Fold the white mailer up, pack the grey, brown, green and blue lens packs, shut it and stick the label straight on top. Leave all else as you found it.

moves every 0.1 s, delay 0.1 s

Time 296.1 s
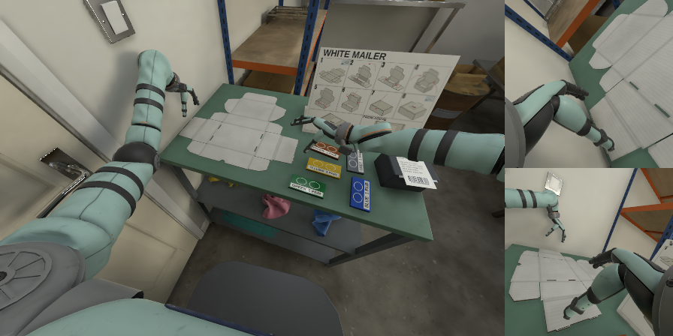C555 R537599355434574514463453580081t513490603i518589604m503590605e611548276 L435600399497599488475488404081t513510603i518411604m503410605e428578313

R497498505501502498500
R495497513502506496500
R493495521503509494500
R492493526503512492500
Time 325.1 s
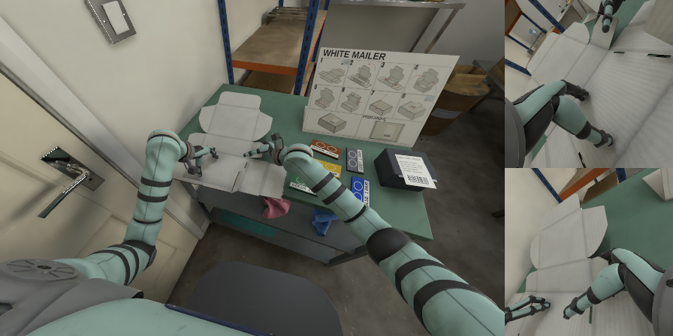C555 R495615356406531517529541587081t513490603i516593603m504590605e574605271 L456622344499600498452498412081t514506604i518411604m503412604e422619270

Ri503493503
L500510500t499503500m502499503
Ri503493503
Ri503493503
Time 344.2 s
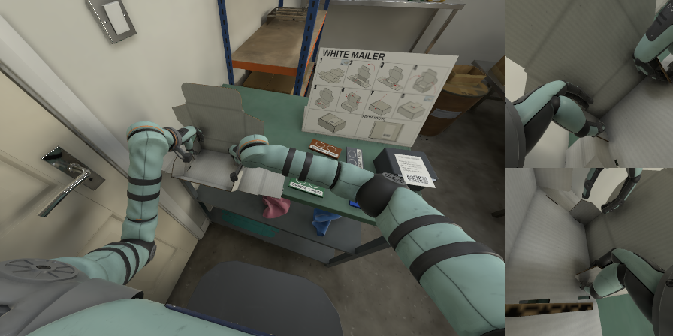C555 R484623347504599516440490579000t511533602i517542604m503544604e564580291 L449605353506597523470523408039t513486604i518435605m503435606e419618273

L492499504500526505500e480487508
L492499504499525505500e484487511
L492499504499525505500e485486512
L493499504500525505500
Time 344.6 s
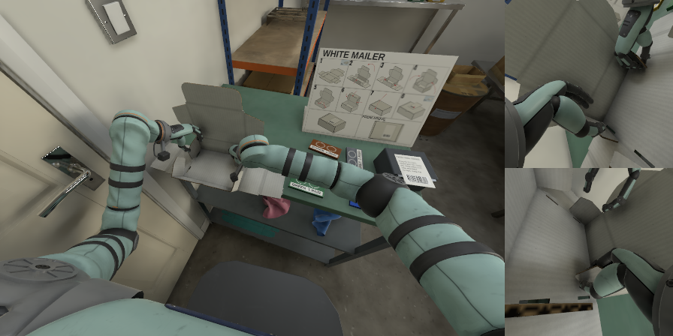C555 R484623347504599516440490579000t511533602i517542604m503544604e564580291 L446605354506598520435519427039t513486604i518435605m503435606e410612277

L493500505500525505500
R502506500 L493500505499525505500
R502503500 L493500504499525505500e493483517
R502501499501500500500 L493499503500525505500e496483517
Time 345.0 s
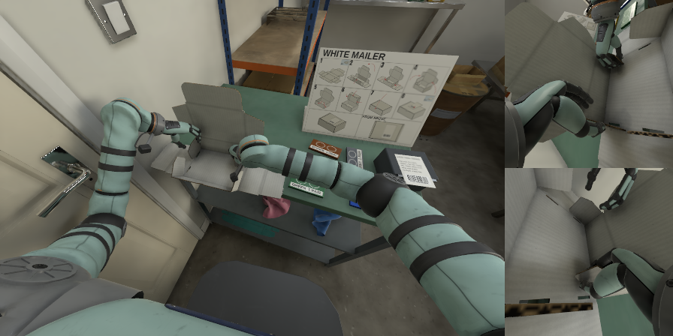C555 R484623347504599516440490579000t511533602i517542604m503544604e564580291 L443605356505598517410512458039t513486604i518435605m503435606e404604283

R502498498 L494498503500523505500e496482516
L497498501500514503500e498488511
R500498499 L500498498500500500500
hold
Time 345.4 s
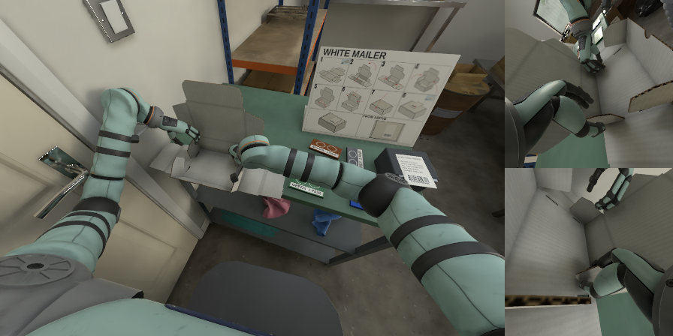C555 R484622346503599516440489579000t512533602i517543604m503545604e564580290 L440605356505599515401506488039t513486604i518435605m503435606e402597287

hold
R500500497
hold
hold
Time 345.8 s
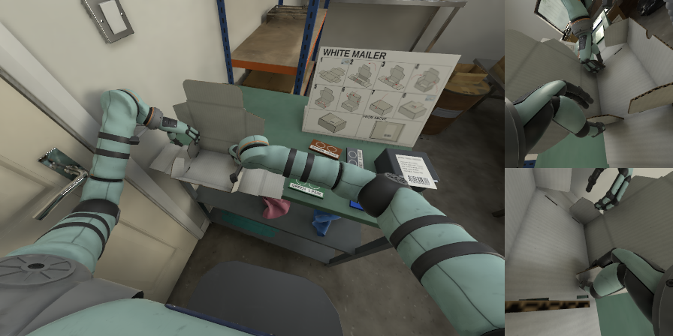C555 R484622345504599516440489579000t512533602i517543604m503545604e564580289 L441606355505599515401507485039t513486604i518435605m503435606e402598286

Le507503503
L499498498e518510505
Rt503513495 Le527514508
Le530513508
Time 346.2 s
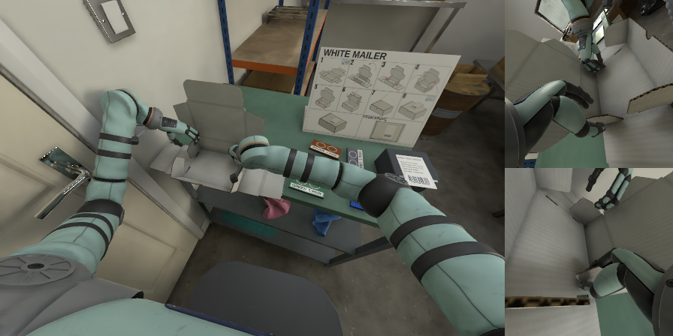C555 R485622346504599517440489579000t512533602i517543604m503545604e565580290 L441605356505599515401507485039t513486604i518435605m503435606e406600287

Le530510508
L502499500e523506506
hold
hold
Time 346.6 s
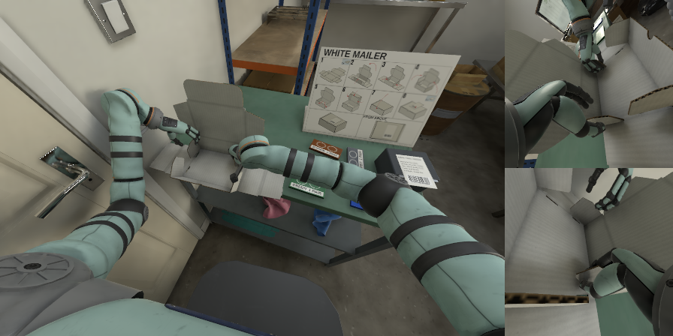C555 R484622346504599516440489579000t512533602i517543604m503545604e565580290 L441606356505599515401507485039t513486604i518435605m503435606e417605290

L499516500500502504500t500499501i500502500m500502500e501503498
L499532502500504507500t500496501i500505500m500506500e506507495
L500535501500503505500i500505500e514511494
L500529500500501502500t500495500i500506500m500506500e517511494
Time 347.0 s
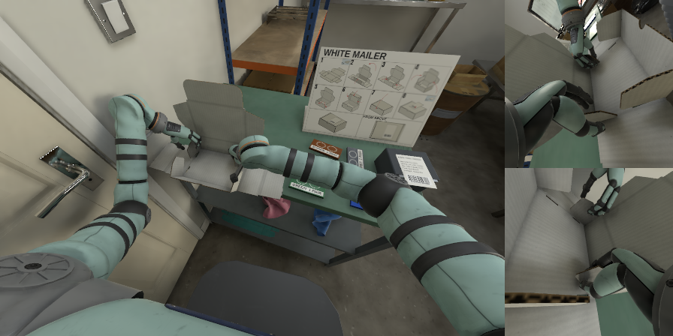C555 R485622346504599516440489579000t512533602i517543604m503545604e565580290 L440613357500599515401502488037t513486605i518436605m503437606e418607289

L501517499t500495500i500506500m500506500
Lt500495500i500506500m500506500
Lt500495500i500506500m500506500
Lt500494500i500506500m500506500
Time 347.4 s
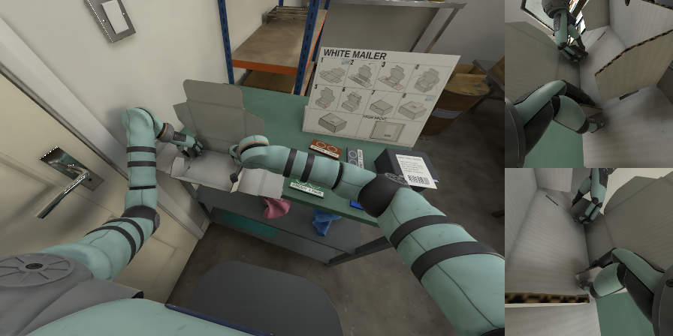C555 R484622346504599516440489579000t512533602i517543604m503545604e565580290 L440622357499599515401501489023t513480605i518444606m503444606e423610286

Lt500495500i500506500m500506500
Lt500494500i500506500m500506500
Lt500494500i500506500m500506500
Lt500494500i500506500
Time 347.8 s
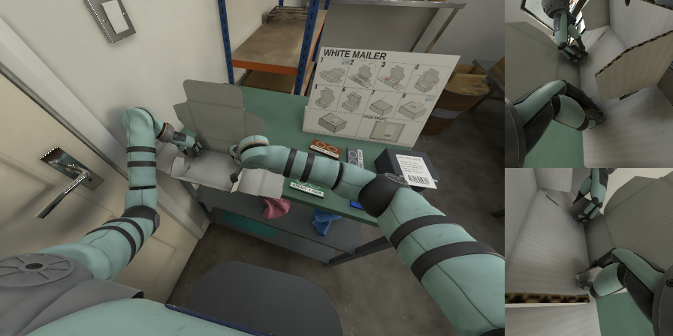C555 R484622346504599516440489579000t512533602i517543604m503545604e565580290 L440622357499599515401500489011t513474605i518451606m503451606e423610287

Lt500497499i500506500m500502499
Rt502513496m501495498 L500499499t500491497i499505498m500505497
L500499499t501484494i499508496m500507496
Lt502480492i499509494m501509495
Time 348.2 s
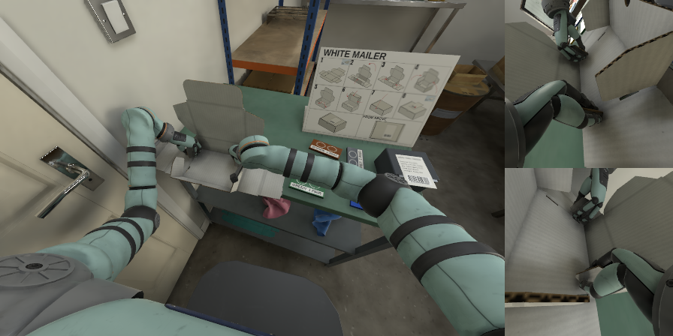C555 R484622346504599516440489579000t512533602i517543604m504545604e565580290 L440622357499599515401500489004t513471605i518457606m503452606e423610287

Lm501510495
Lt503480492i499508495m501512495
Lt503481493
Lt503482493
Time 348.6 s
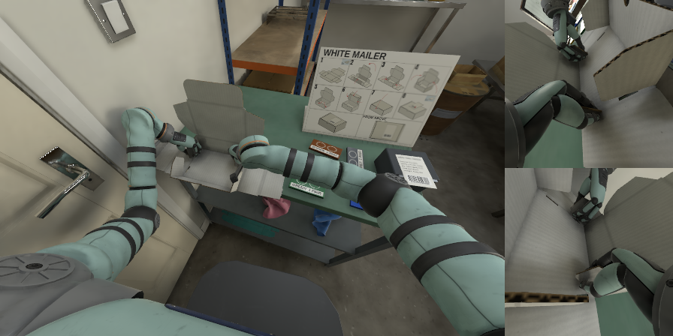C555 R484622346504599516440489579000t512533603i517543604m504545604e565580290 L440622357499599515401500489000t512469604i517459604m504452606e423610286

L501498499
L506498498
L512499497500499500500
L514499498500495499500
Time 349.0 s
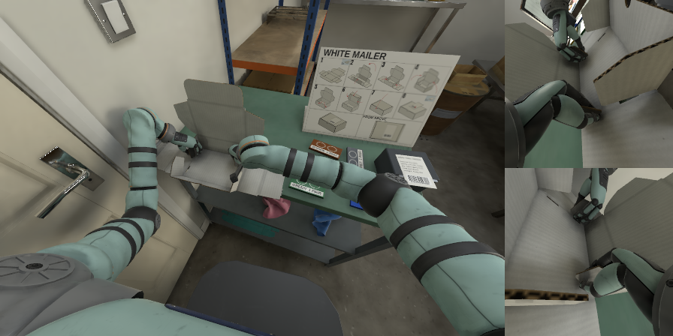C555 R484622346504599516440489579000t511533603i517543604m504545604e565580290 L442622356499599515401501489000t512468604i515459604m504454606e423610286

L514499499500491499500
L511499500499488498500t503482493i501511495m500507496
L508499501499486498500e516507495
L506501500500487498500
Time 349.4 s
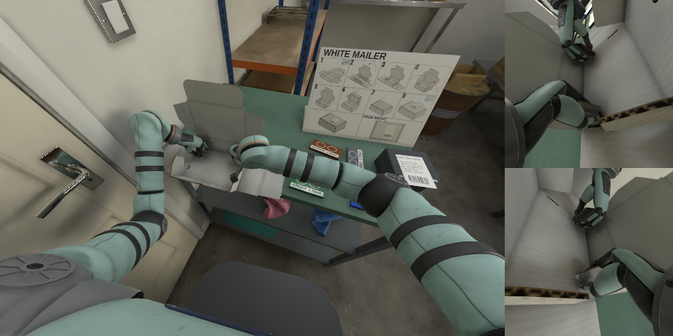C555 R484622346504599516440489579000t511533603i517543604m504545604e565580290 L447622357499599513403503474000t513468604i515458604m504456605e427613284

L505503500500490498500
L504507500500494499500
L502510500
L502511500t503481492i502510495m500506497
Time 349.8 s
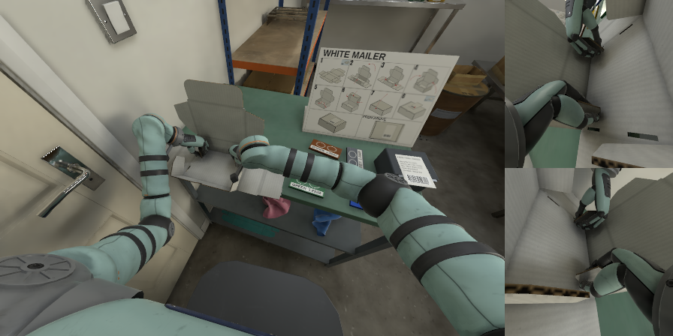C555 R485622347504599517440489579000t511533603i517543604m504545604e565580291 L448622358499599514408504462000t511468604i514458604m504456605e432615283

hold
hold
Rt502507497i500495498m500497498
Rt499500500i500499500m500500501
Rt500499500i500501500m500501500
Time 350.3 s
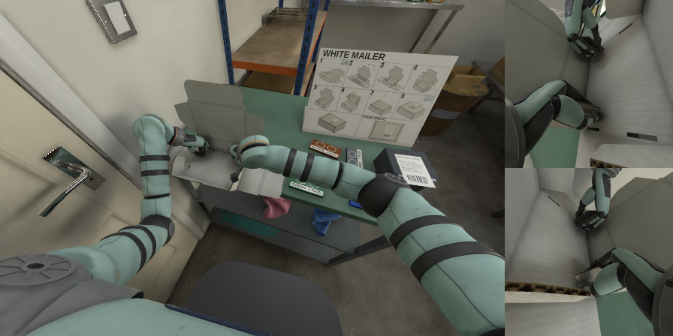C554 R485622347504599517440489579000t511533603i517543605m504546605e565580291 L448622358498599514408504462000t511468604i516458604m504456605e432615284

Rt500498500i500502500m500502500 L502511500499501499500
Rt500498500i500502500m500502500
Rt500498500i500503500m500503500
Rt501490500i500511500m500509500
Rt502485501i500517500m500515500
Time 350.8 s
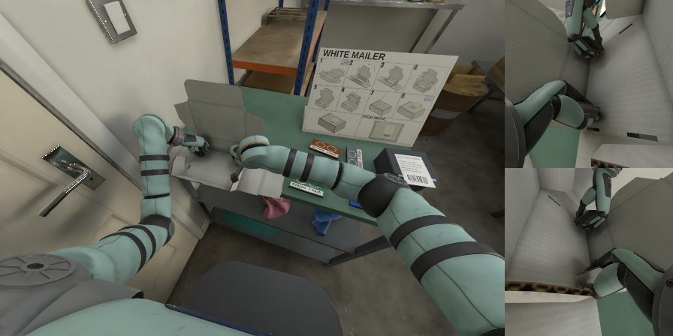C554 R485622347504599516440489579004t510530603i517546605m504548605e565580291 L448622358498599514408504462000t511468604i516459604m504456605e432615284

Rt502481501i500520500m499518500
Rt502477501i500520501m499519501
Rt502471499i500519500m499519500
Rt503470497i501519500m500519500
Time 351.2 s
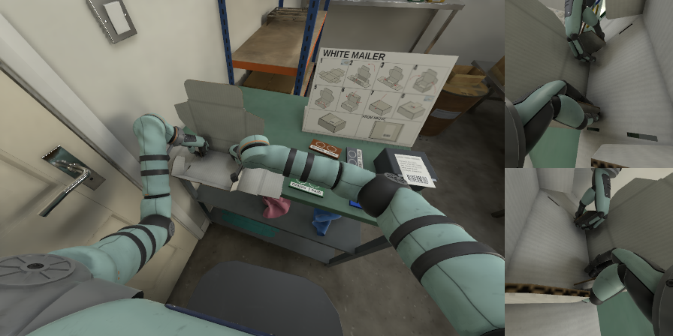C554 R485622347504599517440489579040t512514604i517567605m504567605e565580291 L448622358498599514408504462000t511468604i516459604m504456605e432615284

Rt503469492i500514500m500517500
Rt503477492i500509500
Ri500504499m500507499
Rt499504502m499505499
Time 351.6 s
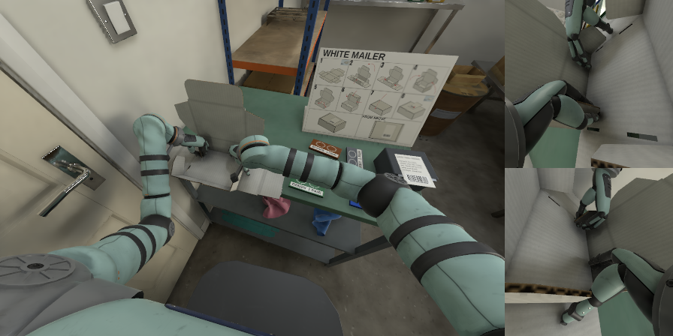C554 R485622347504599516440489579081t515480599i517587605m504586606e565580291 L448622358498599514408504462000t511468604i516459604m504456605e432615284

R501491502500499500500t498511505m499505498
R501476502499496499500t498512506i500501500m499505499
R501465502499495499500
R501462501499495499500
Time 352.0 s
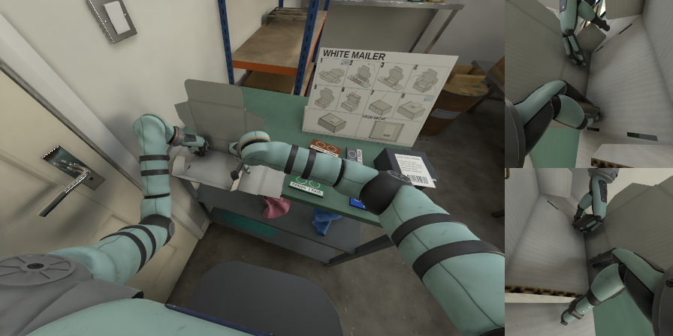C554 R485617347504599516438490577081t513485602i518589604m504590605e566578292 L448622358498599514408504462000t511468604i516459604m504456605e432615284

R504467497499500500500m500499500
R511474489500509502500m500498500
R518483483502517503500
R521492480503522504500
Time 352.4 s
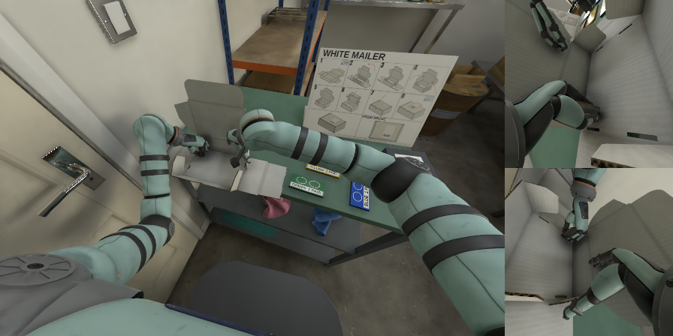C555 R487603344503599516439489579081t513489603i518588604m503591605e569571294 L448622358498599514408504462000t511468604i516459604m504456605e432615284

R520497479503524505500
R520499478503525505500m500499500
R521500478503525505500e504513494
R521500477504525504500
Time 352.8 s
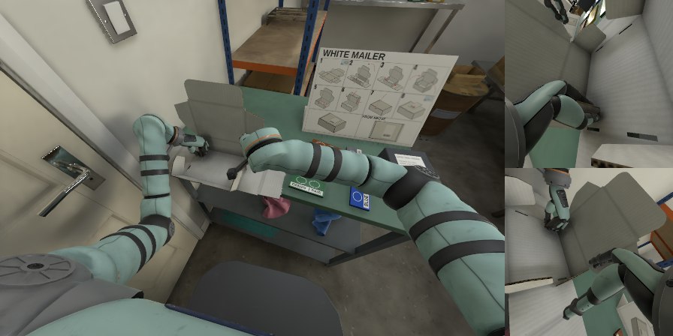C554 R496601335502598520471481594081t513489603i518588604m503590605e574576292 L448622358498599514408504462000t511468604i516459604m504456605e432615284

R522502476507524503500
R522505476512522502500
R521509476516519500500
R519511477519516497500e491549467
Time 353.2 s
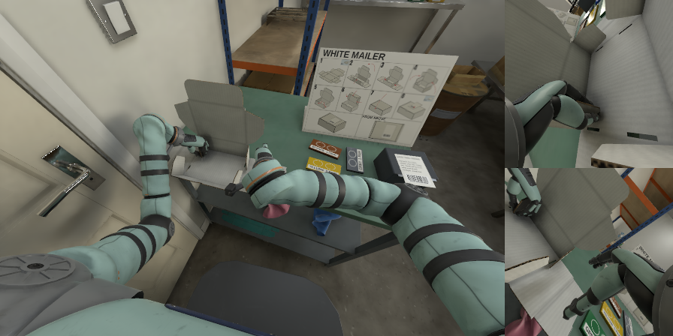C554 R506601324504595531507469595081t513489603i518588605m503590605e575586287 L448622358498599514408504462000t511468604i516459604m504456605e432615284

R517513477520514495500e492548462
R517516478521513494500e497538464
R513519482522511493500e500527471
R508523487523509492500e500520477
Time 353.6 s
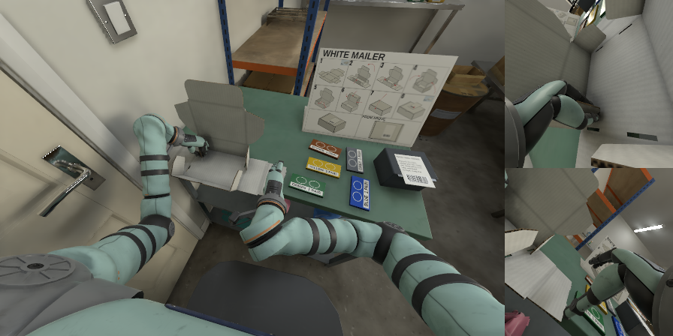C554 R514606315518581556524442578081t513489603i518588605m503590605e573605272 L448623358498599514408504462000t511468604i516459604m504456605e432615284

R504527492523507491500e497516481
R501529496523505491500e494514483
R500523502519503492500e493509488
R502510510511501495500e497502497
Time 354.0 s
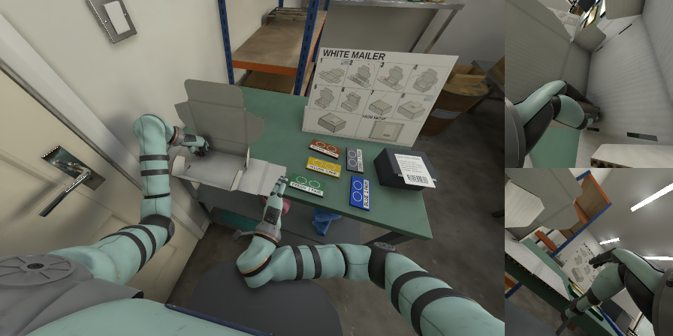C554 R517617311534553577522415549081t513489603i518588605m503590605e571612263 L448622358498599514408504462000t511468604i516459604m504456605e432615284

R505502516507500497500e502498504
R506500518506500497500e502497505
R504493514504499499500e504496504
R503481508501498503500e507496503
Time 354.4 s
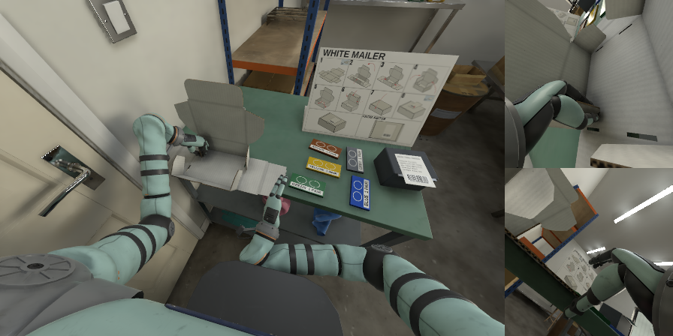C555 R518619317538539584516408535081t513489603i518588605m503590605e571612263 L448622358498599514408504462000t511468604i516459604m504456605e432615284

R501473506497496506500e509495504
R499471508494493508500t500501500
R498470512491490510500
R497469515488487513500t500502501
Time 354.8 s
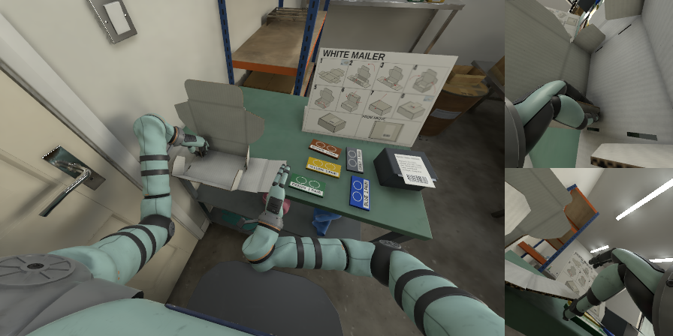C554 R518609320529545585521411540081t513488603i518588605m503590605e575610266 L448623358498599514408504462000t511468604i516458604m504456605e432615284

R494473516487483513500
R492480516487480509500t500503501e525468523
R490486516488478506500e530459524 L500511500
R489490516489476504500t500504501e532452522
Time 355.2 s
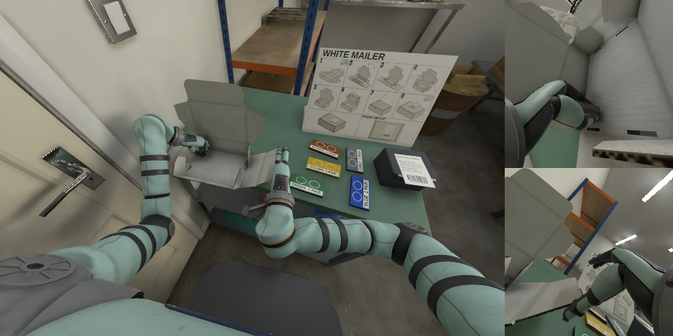C555 R514598326500563577522425562081t512488603i518588605m503590605e583599274 L448622358499599514408504462000t511468604i516458604m504456605e432615284

R489491516490475504500e532447518
R489491517489475504500e529445514
R490491517489477504500t501503501e523447510
R490492518489480504500t501504501
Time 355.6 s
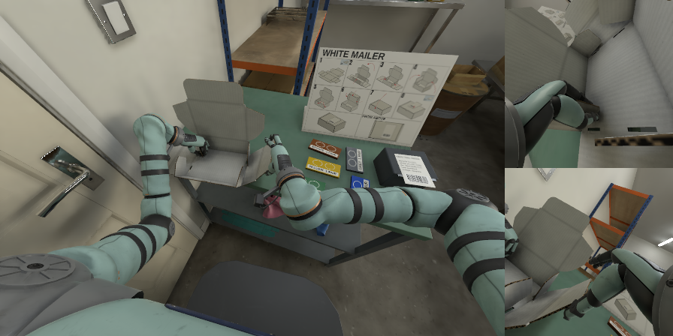C555 R508595332469574560500437578081t512489603i517588605m503590605e596577282 L448622358499599514408504462000t512468603i516458604m504456605e432615284

R491492519490487503500
R493492520492497503500t501502500
R492493516493508504500
R487494509493519504500e471507515
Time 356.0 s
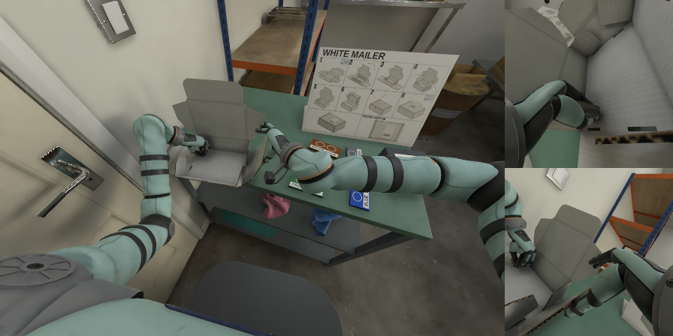C555 R504591339456579542488448585081t513491603i517588605m503590605e598563285 L448622358499599514408504462000t512468603i516458604m504456605e432615284

R484496502493524503500e461514516
R483498497492523503500t501502500e458519513
R483503491488518502500t502502500
R484509483482511502500
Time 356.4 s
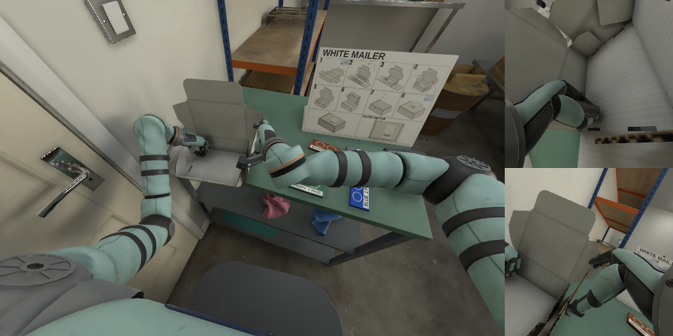C555 R498590340464582545518459589081t512493603i518588605m503590605e584568291 L448622358499599514408505462000t512467603i516458604m504456605e432615284

R486512477482505502500
R488513474485499502500
R489512473489496502500t501499501e497506498
R490511473491494501500t499497501
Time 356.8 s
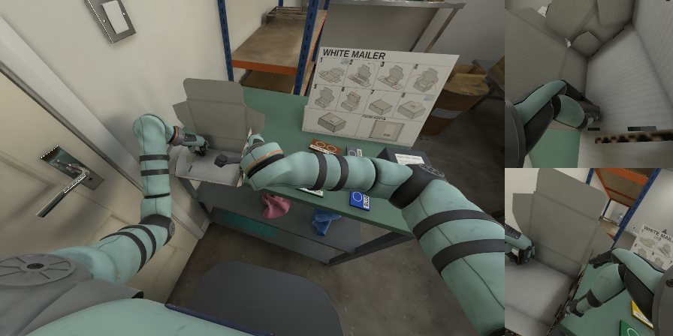C555 R492594330464590526526483595081t514494603i517589604m503590605e575574292 L449622358499599514408505462000t512467603i516457604m504456605e432615284

R493508479493494501500t499496500
R496503490
Ri501501500
R499500501t500499500
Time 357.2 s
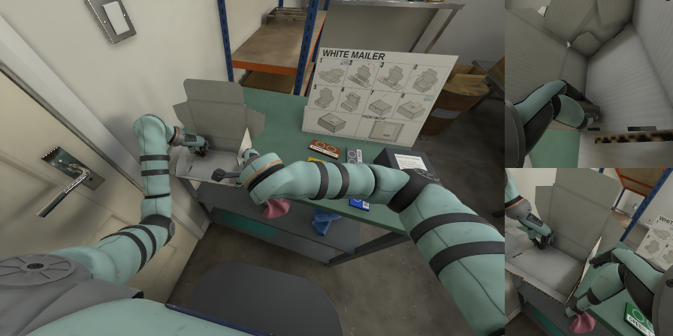C555 R490598321461591515520492598081t513491604i517589604m503590605e575576291 L448622358499599514408505462000t512467603i516457604m504456605e432615284

hold
Rt499493497i501500500
Rt498487494
Rt498487493
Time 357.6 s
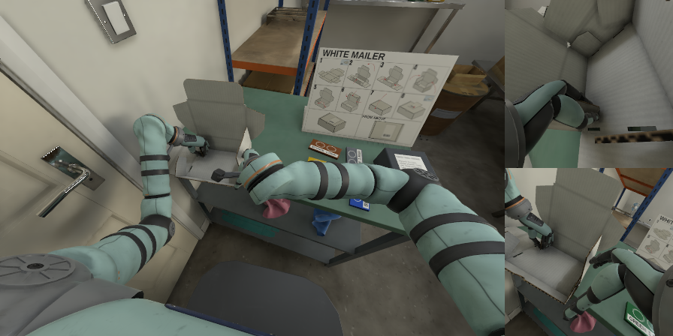C555 R489598321461591515520492598081t513486602i518590604m503590605e575576291 L449622358499599514408505462000t512467603i516457604m504456605e432615284

Rt499490495
Rt500495497
Rt500498499
hold
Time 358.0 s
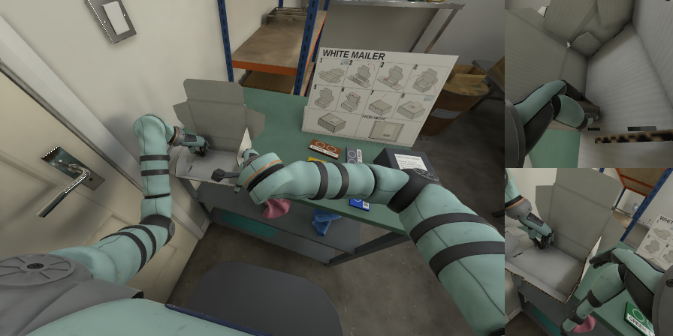C555 R490598321461591515520492598081t512475597i518589604m503590605e575576291 L449622358499599514408505462000t512467603i516457604m504456605e432615284

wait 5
R498500501
R497500501
hold
R499499500
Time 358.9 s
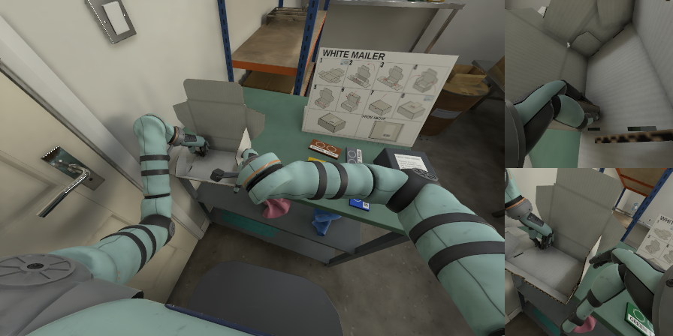C555 R489598321461591515520492598081t511475596i518590604m503590605e574576291 L449622358499599514408505462000t512467603i516457604m504456605e432615284

hold
R499500502500499499500
R499502510504494497500
R497505517508490496500
R491507514509497495500
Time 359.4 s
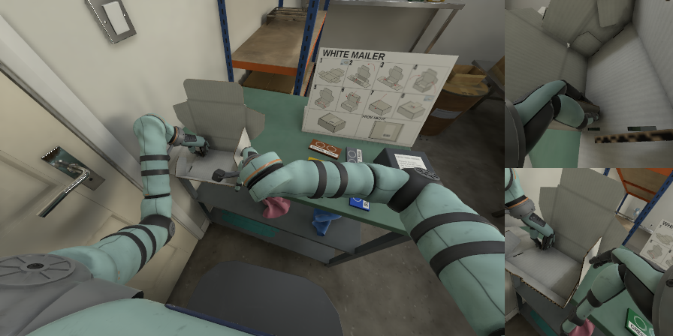C555 R489599324463591517514487598081t511475596i517589604m503590605e575576291 L449623358499599514408505462000t512467603i516457604m504456605e432615284

R485507508510506495500
R486508504514508496500
R490510502519505496500e483511498
R494512502523503496500e488509497
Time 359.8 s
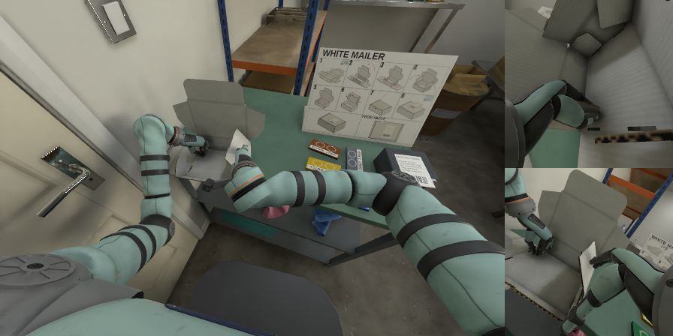C555 R485603328471589537518468593081t511475596i516589604m503590605e568579291 L449622358499599514408505462000t512467603i516457604m504456605e432615284

R496512502523502497500e490509497
R497507500514501498500
hold
hold
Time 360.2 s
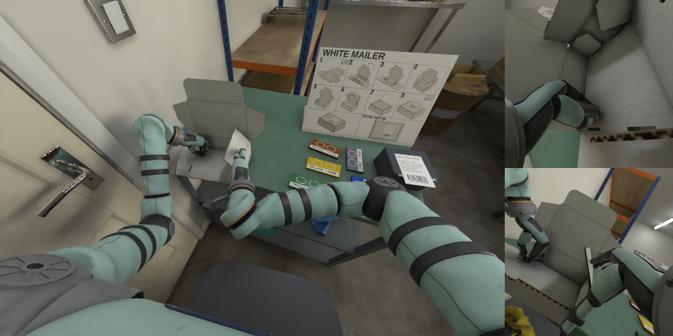C555 R484606329476577559519444581081t511475596i516591603m503590605e564582290 L448622358499599514408505462000t512467603i516457604m504456605e432615284

Rt500502501
Rt501515507i501492502m500496500
R499497503498500500500i501490502m500491501
R499496505496500500500i501490502m500488501
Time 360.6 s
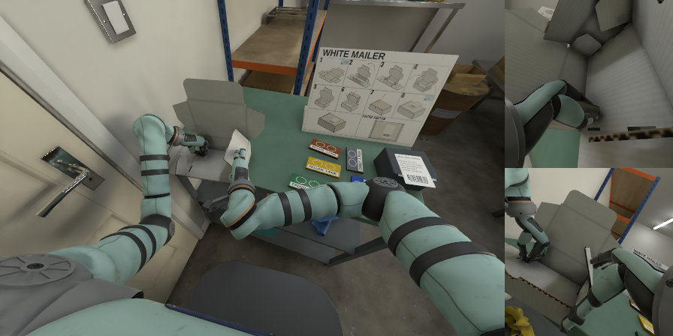C555 R484606329476577559519444581081t512481600i516589604m503588605e564583290 L448622358499599514408505462000t512467603i516457604m504456605e432615284

R499497504i501491501m500494500
R500498503i501492501m500496500
R500498503500500500500t501507502i501497501m500501500
R499498503t501514504i501494502m500498500
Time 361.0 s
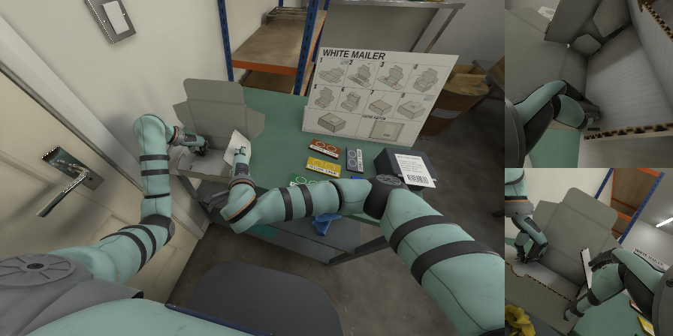C555 R484605330476579557519446582079t512488603i517582605m503579605e564581291 L448622358499599514408505462000t512467603i516457604m504456605e432615284

R499499503500499500500t501521504i501490502m500496500
R499500502499498499500t501524503i501486502m500493500
R498500502499497499500i501488501
R498501502499496499500t500508500i500493500m500498500
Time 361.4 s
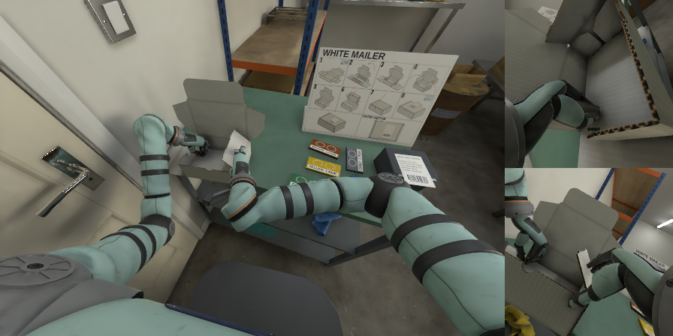C555 R484604331476579556517446583058t513504607i517576607m503574605e565580291 L448622358499599514408505462000t512467603i516457604m504456605e432615284

R498501502498495498500t500500499i500500499m500502499
R498501502496495497500t500499499
R497502502495494497500t500501500i501500500m500501500e503485505
R497502502494494497500t500502500i501498500m500499500
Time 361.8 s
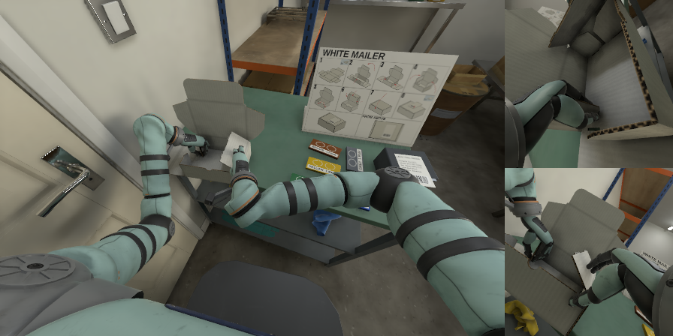C555 R483605331474582552510449586058t513504606i516575606m503575605e566577292 L448622358499599514408505462000t512467603i516457604m504456605e432615284

R497502502493494496500t500503500i501497500
R497503502491494495500t500502500
R497503502489494495500m500499500
R496503502487495495500
